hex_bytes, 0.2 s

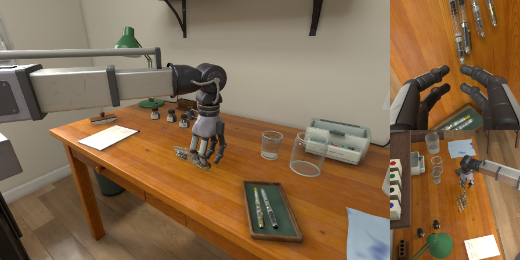R 37 338 531, 0 100 -1, 74 0 67, 17, tips 18 -16 147, 18 16 146, -18 17 147, -18 -16 147. Camera 392, 0 41 91, 100 1 0

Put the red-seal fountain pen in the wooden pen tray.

98282D7FF7DD7FF689DE0800800800800800800800800800800800800
